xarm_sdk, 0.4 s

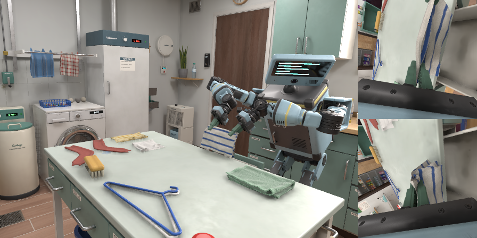R 649 -158 977, 73 4 -68, -68 0 -73, 4. L 649 -15 976, 70 -30 -65, -68 1 -74, 7. Base. Camera 1668 761 1300, -64 -74 -20, -76 65 3
right.set_servo_cartesian([648.6, -158.0, 976.9, -132.8, 1.5, -88.6])
right.set_gripper_position(32)
left.set_servo_cartesian([649.4, -15.3, 975.7, -131.4, -11.2, -103.2])
left.set_gripper_position(55)
base.move(0.0, 0.0, 0.0)

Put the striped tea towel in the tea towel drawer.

right.set_servo_cartesian([636.5, -157.9, 1005.8, -137.1, 1.4, -88.9])
right.set_gripper_position(7)
left.set_servo_cartesian([636.6, -15.5, 1005.6, -135.6, -12.0, -102.2])
left.set_gripper_position(48)
base.move(-0.1, 0.0, 0.0)
